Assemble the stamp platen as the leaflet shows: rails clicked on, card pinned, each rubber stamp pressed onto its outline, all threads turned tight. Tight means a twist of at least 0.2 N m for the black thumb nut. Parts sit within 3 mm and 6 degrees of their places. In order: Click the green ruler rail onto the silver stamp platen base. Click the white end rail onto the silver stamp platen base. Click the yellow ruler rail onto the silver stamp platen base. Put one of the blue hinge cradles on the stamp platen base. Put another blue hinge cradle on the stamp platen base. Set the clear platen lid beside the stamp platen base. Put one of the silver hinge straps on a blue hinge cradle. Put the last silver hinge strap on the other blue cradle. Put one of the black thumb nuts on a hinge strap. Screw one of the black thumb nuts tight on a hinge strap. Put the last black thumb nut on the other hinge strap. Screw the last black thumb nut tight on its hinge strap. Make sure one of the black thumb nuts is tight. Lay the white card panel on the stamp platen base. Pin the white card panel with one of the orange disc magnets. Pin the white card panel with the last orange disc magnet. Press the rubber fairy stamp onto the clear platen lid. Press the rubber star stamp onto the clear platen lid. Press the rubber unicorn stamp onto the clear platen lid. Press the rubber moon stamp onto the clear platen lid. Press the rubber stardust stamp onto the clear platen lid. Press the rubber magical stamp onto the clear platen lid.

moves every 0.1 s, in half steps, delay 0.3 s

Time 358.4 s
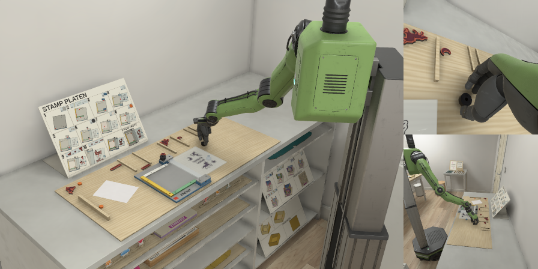C530 R506762696502600501471500596032t515523624i524570625m506570626r490540566e564676634

R498508501
R500506500
hold
hold
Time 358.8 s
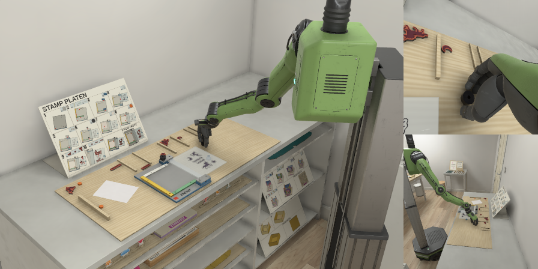C530 R506765696501600500471500596032t515523624i524570625m506570626r490540566e561676634

hold
Rt500505500i500496500m500495500
hold
Ri500495500m500494499
Rt500504500i500495500m500494500
Ri500495500
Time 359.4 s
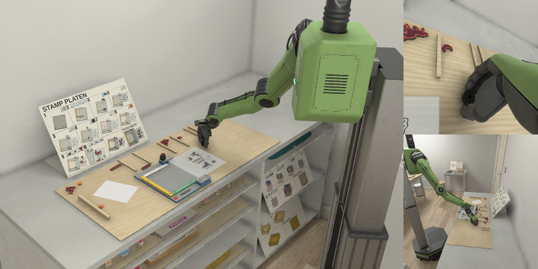C530 R506765696501600500471500596027t515526624i524568625m506568626r490540566e561676633

Rt500498500i500495500m500501500
Rt500503499i499499499m500498498
Rt501510498i499497499m500495498r500500498
Rt501513497r500500497
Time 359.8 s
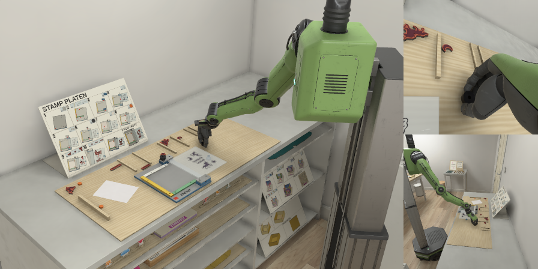C530 R506765696501600500471500596020t515528624i524563626m506563626r490540566e561676634

Ri499496499r500500497
Ri499494498m500494498r500500497
Rr500500497
Rt501511497m500493497r500500497
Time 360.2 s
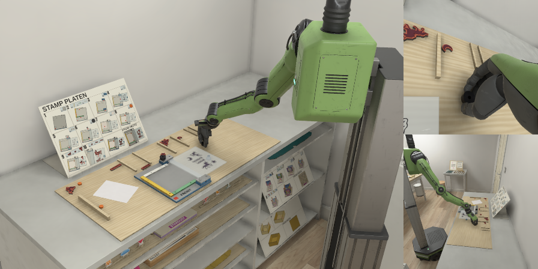C530 R506765696501600500471500596019t515529624i524564626m506563625r490540564e561676633

Rr500500497
Rt501512497r500501497
R498488501
R498468501503502497500t501513497i499494499r500501498
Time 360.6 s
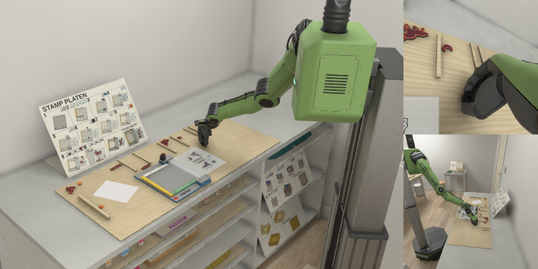C530 R506765696501600500471500596018t515529624i524563625m506562625r490540560e561676633

R502446499507504494500i499494498r500501498
R508430500509502493500t501513496i499493498r500501499
R524442497513490496500t501514496m500492497r500501499
R545472492514472498500t501515495i499493498
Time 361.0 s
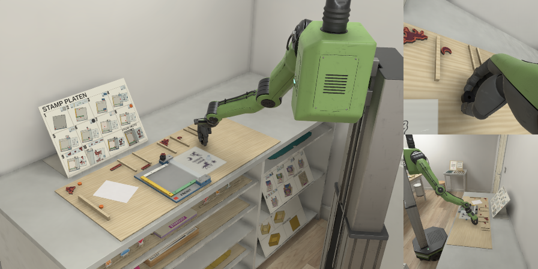C530 R505761696502600502472499596018t515529624i524563625m506562625r490542557e567677635

R561496481512460497500
R563506472510454497500m499492497
R559510459504452499500
R558508447501454498500
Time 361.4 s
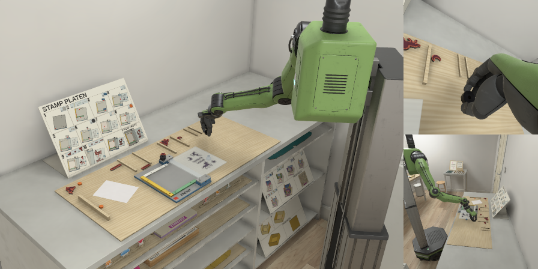C530 R513751695504599512460491591018t515530624i524563625m507562625r490543556e586674640

R558506434497454497500
R560506425493454498500
R561504421491458496500
R562500416489460497500
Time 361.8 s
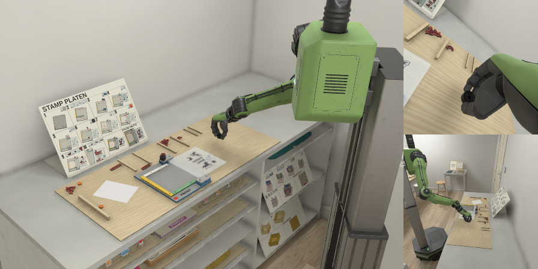C530 R525752686501599516431490572018t515530624i524563625m506562625r490543556e605667644

R560496417487464497500
R557494420485468498500
R549494430487474497500
R539494446489480497500
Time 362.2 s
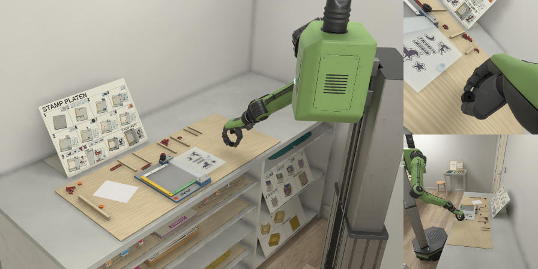C530 R539752667500600508410496544018t515530624i524563625m506562625r490543556e617657647

R526494466491488498500
R513496486
hold
hold
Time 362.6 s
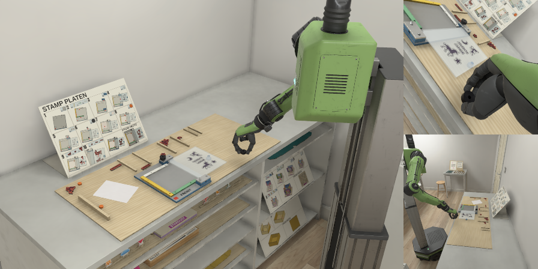C530 R547751654501600500405501530018t515530624i524563625m506562625r490543556e622650648

hold
Rt500514496 B500500503
B500500514
B500500530
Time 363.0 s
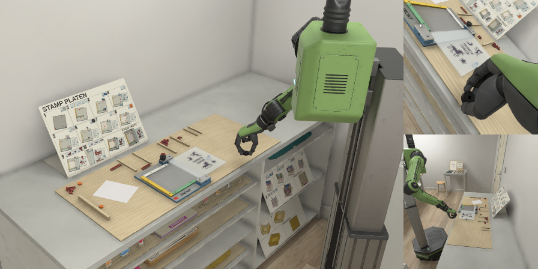C530 R548751654501600499404501530018t515530624i524563625m506562625r490543556e622650649

R498498499 B500500545
B500500557
R498500499 B500500565
R498500499500498500500 B500500570
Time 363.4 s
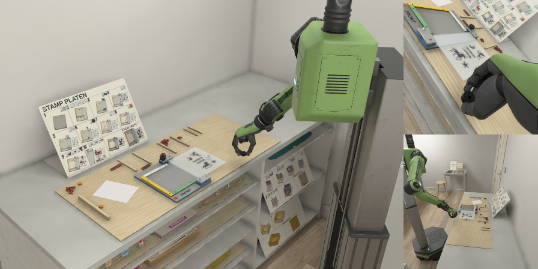C530 R541751651501600499403501524018t515530624i524563625m506562625r490543556e613650650

B500500571
B500500568
B500500560
B500500550
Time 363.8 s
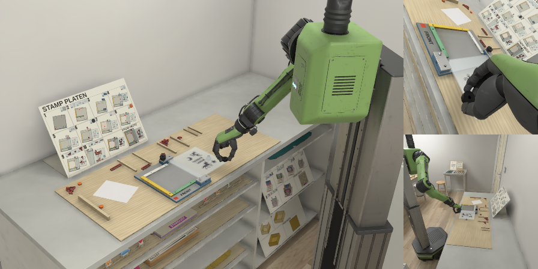C530 R520751638501600499400501503018t515530624i524563625m506562625r490543556e590650651

R502500499 B500500538
B500500523
hold
R501500502
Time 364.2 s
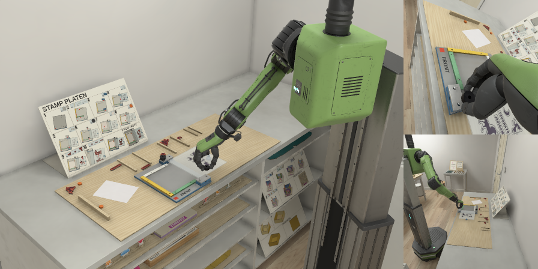C530 R504751623501600499401501486018t515530624i524563625m506562625r490543556e573650649

hold
hold
hold
R497506497502500501500
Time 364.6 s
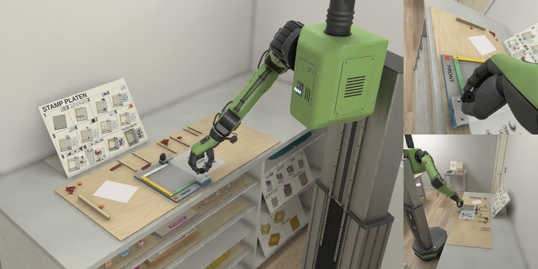C530 R503751621501600499401501484018t515530624i524563625m506562625r490543556e571649649

R496514495505500503500
R496516493505502503500
R494516493505502503500
R496514493505500503500
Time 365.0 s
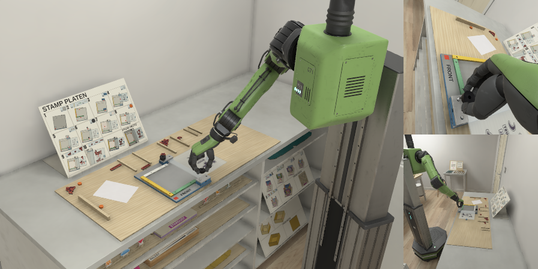C530 R502752621500600501401500484018t515530624i524563625m506562625r490543556e573652647

R496510495
R497506497
hold
hold
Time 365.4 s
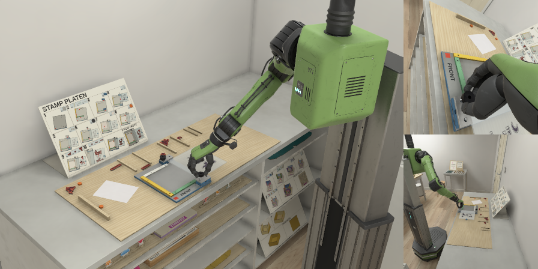C530 R501755619498600504401499484018t515530624i524563625m506562625r490543556e575657644

hold
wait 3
R500498500
hold
hold
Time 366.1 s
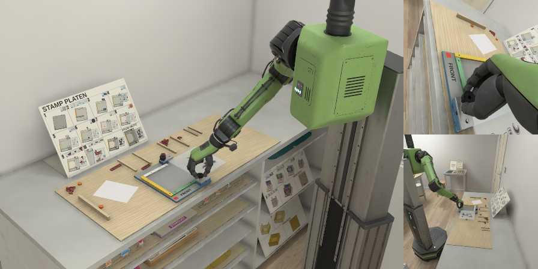C530 R501755619498600504401499484018t515530624i524563625m506562625r490543556e575658643

hold
R500502500502500499500
R499504498
R499506498
hold
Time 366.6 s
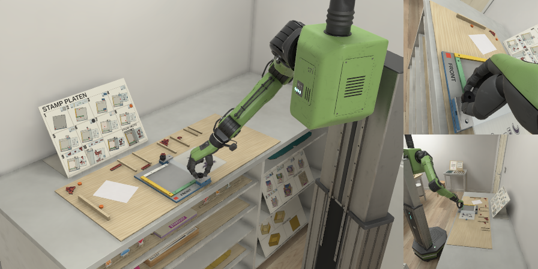C530 R501755619498600505401499484018t515530624i524563625m506562625r490543556e575658643

R500504500500500500500
R500506500502500499500
R500506500
R500504500
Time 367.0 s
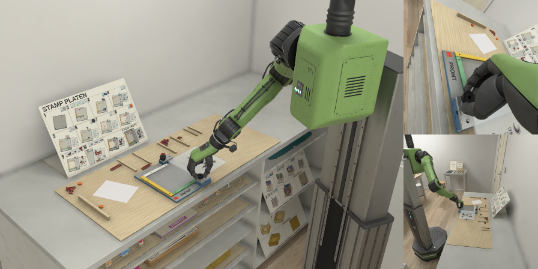C530 R501756619498600505401499485018t515530624i524563625m506562625r490543556e576659642

R500502500500500500500t500514496m500491496
hold
hold
R500502500495510497500
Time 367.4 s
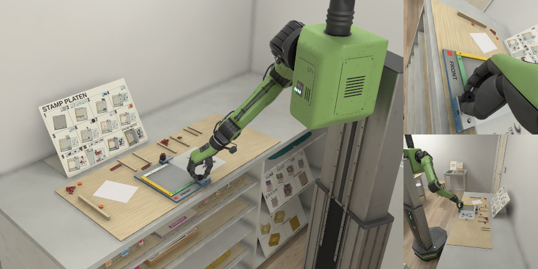C530 R501757619498600506401498485018t515530624i524563625m506562625r490543556e576660642

R502502501488526495500
R501500502483546492500
R501500504481564491500
R501502504485574490500
R502502501491576490500
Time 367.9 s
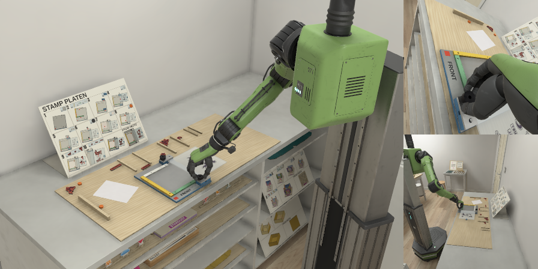C530 R501757619500600500400500498018t513530624i524563625m506563625r490543556e576660641

R502500499497574490500
R502500499503574489500
R502502499507574488500
R501502498510574485500t503515496
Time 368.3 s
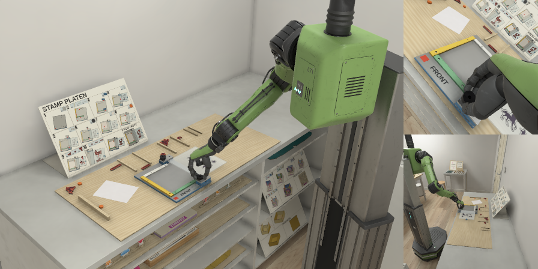C530 R501757619504599489417510555018t514529624i524563625m506562625r490543556e576666637

R501500498512572484500
R501500498513572486500
R501502498510574493500
R501500498512574499500
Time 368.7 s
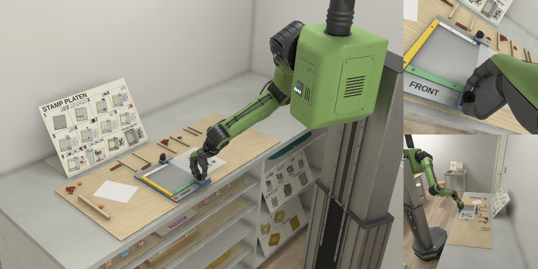C530 R501757619508599492454511588018t515529624i524562625m506562624r490543556e571677626

R504500499512574507500
R504500499514574515500
R505500496516574520500
R505500496519574524500
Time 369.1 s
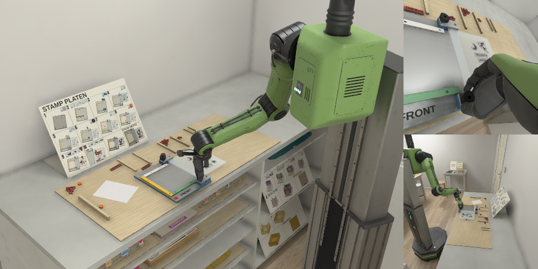C530 R501757619505600496514503599018t515529624i524563625m506562625r490543556e562684616

R503500497523574523500
R503502495524568518500
R501502498515542510500
R500500500
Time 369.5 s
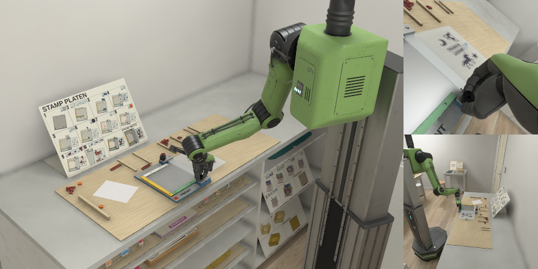C530 R501757619492599509559497580018t515529624i524563625m506561625r490543556e556687609

R501500502501502502500t499515496
hold
R501500502500500500500
hold
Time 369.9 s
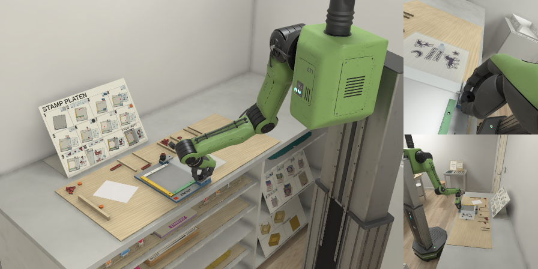C530 R501757619489597521578495562018t516529624i524563625m506561624r490543556e553688606

R500498500
R500496500
R501496502
hold
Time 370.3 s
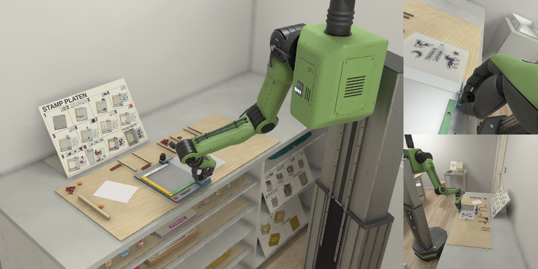C530 R501757619489597521578495562018t515529624i524563625m506561624r490543556e553688606

R500496500
hold
hold
R500498500
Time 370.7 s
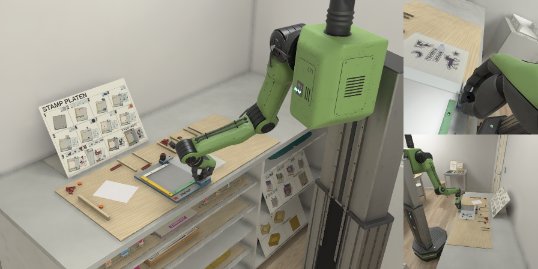C530 R501757619489597521578495562018t515529624i524563625m506561625r490543556e553688607

R498500499
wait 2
R498498499498496501500t500511497i499495499m500494498
R498498499495490497500t500504499i500498499m500498499
R498498501492480494500t500499500i500501500m500501500
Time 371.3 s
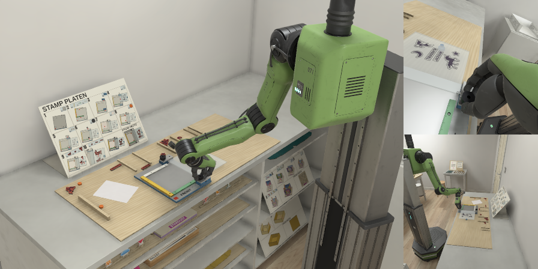C530 R501757619489597521578495562018t515530624i524563625m506562625r490543556e553688606

R499498502487466491500t500497500i500501500m500501500
R497498505481438483500t500496500i500502500m500502500
R497498505474410474500t500495500i500503500m500503500
R497500505475398472500t500497500
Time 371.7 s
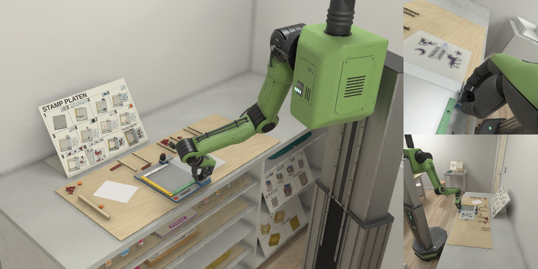C530 R501757618490598516571496570020t515529624i524565626m506564625r490543556e555687609

R499502502481398476500m500501499
R499500502485398490500m500501500r500499502
R502500499485398504500m500501500r500499505
R506500500485398514500m500501500r500498508
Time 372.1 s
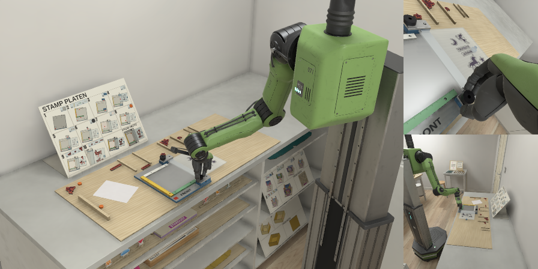C530 R501757619505600496512503599028t515524624i524568626m506567625r490543556e563683618

R506500500484398519500m500501500
R504500501488398518500r500499504
R502500499496398516500t500501500r500500503
R501500498508398512500r500500502
